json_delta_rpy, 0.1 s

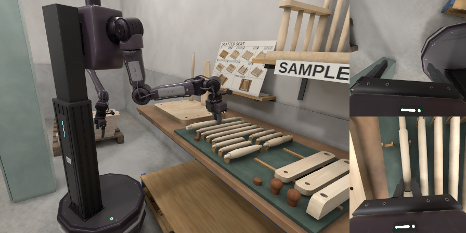R 345 -572 810, 22 -10 -97, -41 -91 0, 19. L 188 268 574, -1 23 -97, -29 -93 -22, 110. Base. Camera -566 -951 1162, 77 55 -32, 59 -80 3

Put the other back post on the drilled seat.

{"right": {"position": {"x": 0.9, "y": 1.8, "z": 14.6}, "rotation": {"roll": -0.4, "pitch": -0.7, "yaw": -0.5}, "grip": 0.00}}
